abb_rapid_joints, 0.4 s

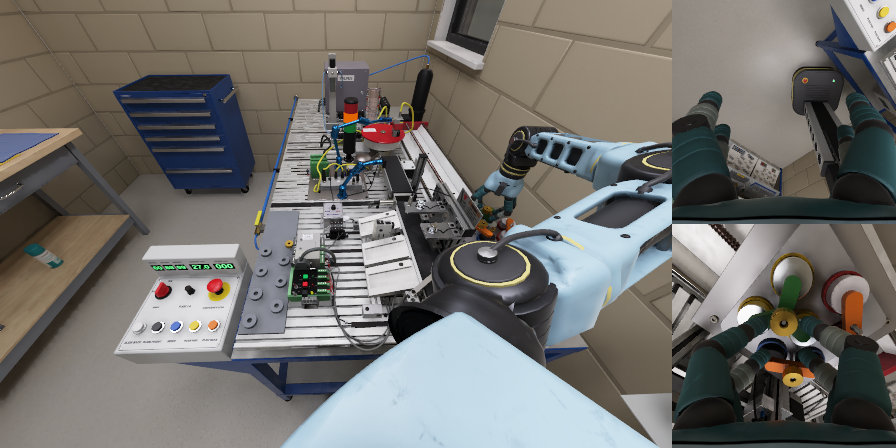R joints 66 120 -90 72 -72 74 -53, 130 -736 110, 0 0 -100, -100 -3 0, 29, tips 19 -23 131, 19 23 131, -19 23 131, -19 -22 131. L joints 115 72 -86 116 -70 111 -43, 379 300 304, 0 0 -100, 0 -100 0, 112, tips 19 66 131, 19 -66 131, -19 -66 131, -19 66 131. Torso joints 749. Base. Head -46 46. Camera 108 -59 571, 49 -50 -72, -72 -70 0
T_ROB_R: MoveAbsJ [66.2,120.4,-90.1,71.6,-71.6,74.2,-52.8], vmax, fine, tool0;
T_ROB_R: g_MoveTo 29.5;
T_ROB_R: Set_thumb [18.5,-22.9,131.1];
T_ROB_R: Set_index [18.6,22.8,131.1];
T_ROB_R: Set_middle [-18.6,22.7,131.2];
T_ROB_R: Set_ring [-18.6,-22.5,130.6];
T_ROB_L: MoveAbsJ [114.9,72.4,-85.9,115.7,-70.1,111.4,-42.6], vmax, fine, tool0;
T_ROB_L: g_MoveTo 111.7;
T_ROB_L: Set_thumb [18.6,66.1,131.0];
T_ROB_L: Set_index [18.6,-66.1,131.0];
T_ROB_L: Set_middle [-18.6,-66.1,131.0];
T_ROB_L: Set_ring [-18.6,66.1,131.0];
Set_torso [749.0];
Set_base [0.0,0.0,0.0];
Set_head [-45.8,45.8];

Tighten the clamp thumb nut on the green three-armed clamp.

T_ROB_R: MoveAbsJ [72.0,120.2,-92.3,67.7,-74.5,76.9,-119.1], vmax, fine, tool0;
T_ROB_R: g_MoveTo 29.3;
T_ROB_R: Set_thumb [18.5,-22.4,131.0];
T_ROB_R: Set_index [18.6,22.9,131.1];
T_ROB_R: Set_middle [-18.6,23.0,131.2];
T_ROB_R: Set_ring [-18.6,-22.8,130.6];
